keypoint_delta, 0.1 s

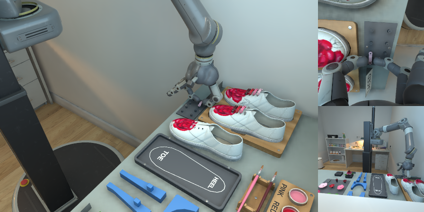R 128 624 775, 0 100 0, -80 0 60, 12, tips 0 -19 158, 30 123 159, 0 16 160, -30 124 157. Base. Camera 645, -3 63 77, 100 5 0

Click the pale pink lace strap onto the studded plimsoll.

R500499500497501503504501498t500502500i500502498m500498500r500500501 B500500500
